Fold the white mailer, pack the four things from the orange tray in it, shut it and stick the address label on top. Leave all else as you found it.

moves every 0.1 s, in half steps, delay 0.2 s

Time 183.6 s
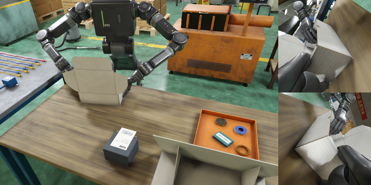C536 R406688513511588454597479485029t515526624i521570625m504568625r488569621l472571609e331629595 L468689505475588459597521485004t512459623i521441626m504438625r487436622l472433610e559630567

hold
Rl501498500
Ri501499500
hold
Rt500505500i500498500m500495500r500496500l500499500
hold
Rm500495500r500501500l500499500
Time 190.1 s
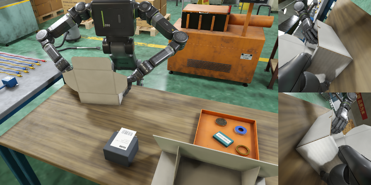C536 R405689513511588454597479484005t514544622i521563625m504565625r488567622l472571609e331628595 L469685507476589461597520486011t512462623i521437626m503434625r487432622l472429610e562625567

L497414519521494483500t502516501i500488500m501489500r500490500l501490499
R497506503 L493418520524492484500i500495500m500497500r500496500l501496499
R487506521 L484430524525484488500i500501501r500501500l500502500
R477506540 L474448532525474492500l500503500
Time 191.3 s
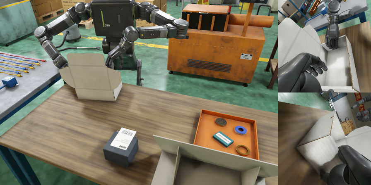C536 R399689523511588454596479484005t514544623i521563625m504565625r488567622l472570609e325625604 L459649524500600500596500528047t515484624i521422625m504422625r487421622l473419609e557605554

hold
Lt500503501i500496501m500499501r500502499
Lt500512501i501487501m501492501r500515494l501507500
Lt500521500i501482500m502482501r502534476l504528492
Rt501508497 Lt500523498i502478498m502476500r502535457l507541471
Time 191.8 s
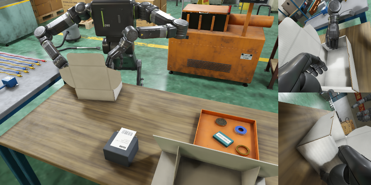C536 R399689523511588454597479484005t514544623i521563625m504565625r488567622l472570609e325625604 L459649524500600500596500528051t515486625i522419626m504421626r487423621l473420609e557605554

Lt500517498m502481499r505520455l505530457
Lr502505473l503511462
Lr500500488l500500481
Lr499500495l501500493
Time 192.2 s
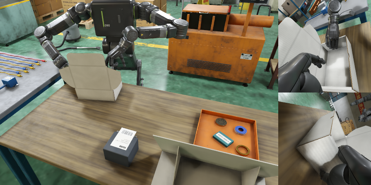C536 R399689523511588454597479484005t514544623i521563625m504565625r488567622l472570609e325625604 L459649524500600500596500528096t515511623i524395624m506396626r491460573l479462572e557605554

Lm500499500l501500498
B503505499
B507514496
B512525493
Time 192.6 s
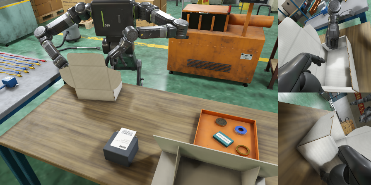C536 R399689523511588454596479484005t514544623i521563625m504565625r488567622l472570609e325625604 L459649524500600500596500528096t515512623i524394624m507394626r490460566l479461560e557605554

B517534491
B521542489
B524549487
B527554486
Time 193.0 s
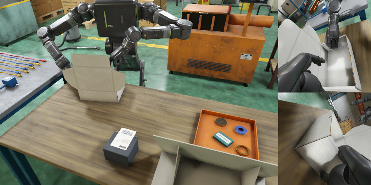C536 R407689518510588454596479482005t514543623i521562625m504565625r488567622l472570609e338625599 L468649518500600500597500526096t515512623i524394624m507394626r490460566l479461560e568605543

B529558485
B530560484
B530559484
B529557484
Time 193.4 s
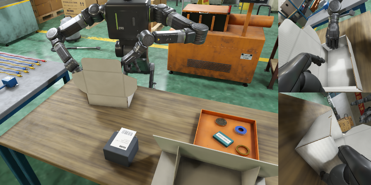C536 R427689503508588453595479477005t514543623i521562625m504565625r488567622l472571609e359625590 L488649500500600500598500521096t515512623i524394624m507394626r490460566l479461560e587605522

B527554485
B524549487
B521542489
B517535491
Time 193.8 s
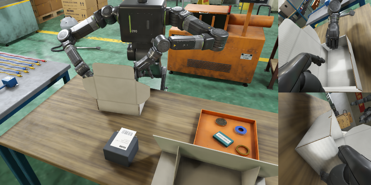C536 R444689490506588453594479473005t514543623i521562625m504565625r488567622l472571609e380625579 L504649484500600500599500516096t515512623i524394624m507394626r490460566l479461560e604605502

R499504503 B512526493
B508516495
hold
hold
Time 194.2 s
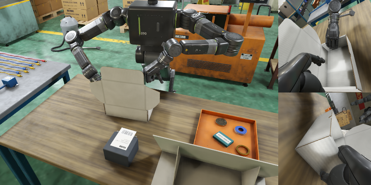C536 R452689483505588453594480471005t514543623i521562625m504565625r488567622l472570609e390625574 L512649476500600500599500514096t515512623i524394624m507394626r490460566l479461560e612605491

hold
hold
hold
hold
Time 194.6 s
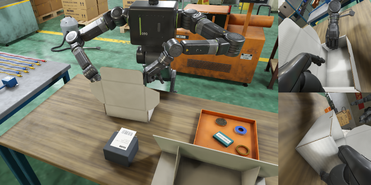C536 R452689483505588453593479471005t514543623i521563625m504565625r488567622l472570609e390625574 L511649476500600500599500514096t515512623i524394624m507394626r490460566l479461560e612605491

hold
hold
R500494500500500500500t501507498i500496499m500498500 Lt500493502i500503501m500503500
R500488500t500502500i500499500m500499500r500499500 L506498498t500487502i500509501m500509500
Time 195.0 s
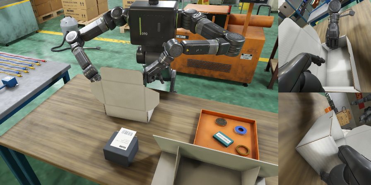C536 R452689483505588453593479471005t514543623i521563625m504565625r488567622l472570609e390625574 L512649475500600500599500514096t515512623i524394624m507394626r490460566l479461560e612605491

Rt500499500i500501500m500501500r500501500l500501500 L536500477500494500500t500486501i500511501m500511500
R503488503i500502500r500502500l500502500 L568500455500488500500i500511500m500511500
R508464514500500500500t500499500i500502500m500502500r500502500l500503500 L588500445500486500500i500509500m500511500
R512434523504502500500t500499500i500503500m500503500r500503500l500503500 L590502444500486500500i500504500m500505500
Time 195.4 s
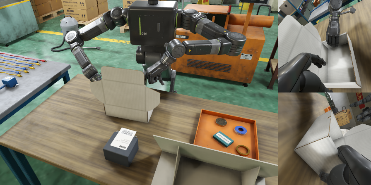C536 R451687483505588453593480471009t514541624i521564625m504566625r488568622l472571609e389624574 L519649471500600500598500518077t515498626i524407626m506405625r490460566l479461560e618605495

R512416525514504503500t500491500i500507500m500507500r500506500l500506500 L588502445500486500500t500511499i500499500m500500499
R510416524521506504500t501480500i500514500m500511500r500510500l499511500 L584502446500486500500t501500500i500504500m500504500l500500499
R507418523526508505500t502474499i499518500m500513500r500512500l499512500 L582506443500486500500t500498500i500501500m500503500e534490530
R505422522528510504500t501484500i500509500m500508500r500507500l501506500 L582508441500486500500t500493499i500502499m500502500
